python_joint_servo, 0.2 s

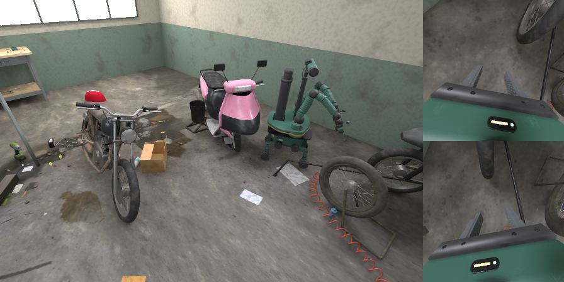R joints -15 8 -31 122 24 26 146, 509 -279 536, 47 0 -88, -1 -100 0, 61. L joints 7 26 53 108 124 -47 76, 508 -39 533, 47 0 -88, 0 -100 0, 61. Torso joints 129. Base. Camera -138 -2543 1786, -27 78 -56, 94 33 1
right.servo_j([-0.263, 0.135, -0.538, 2.125, 0.426, 0.458, 2.552])
right.gripper.move(0.061)
left.servo_j([0.121, 0.452, 0.927, 1.877, 2.156, -0.819, 1.332])
left.gripper.move(0.061)
torso.move(0.129)
base.move(0.000, 0.000, 0.000)

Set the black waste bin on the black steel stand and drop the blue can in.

right.servo_j([-0.248, 0.140, -0.534, 2.124, 0.449, 0.461, 2.525])
left.servo_j([0.108, 0.459, 0.924, 1.868, 2.151, -0.830, 1.337])
base.move(-0.003, -0.028, 0.024)
